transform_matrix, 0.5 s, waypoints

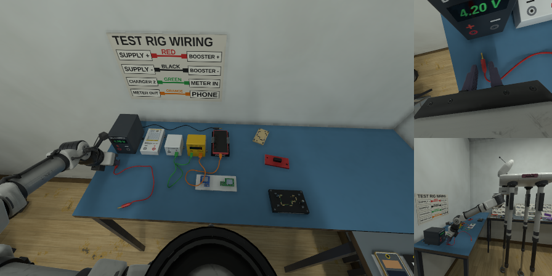R 658 433 37, 43 0 -90, 1 -100 0, 24. Base. Camera 249 4 666, 67 3 -74, 5 -100 0
matrix: 0.902 0.010 0.432 0.658 0.010 -1.000 0.002 0.433 0.432 0.002 -0.902 0.037; gripper: 0.024
base: 0.000 0.000 0.000

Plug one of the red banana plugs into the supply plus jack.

matrix: 0.901 -0.013 0.434 0.661 -0.011 -1.000 -0.008 0.435 0.434 0.003 -0.901 0.016
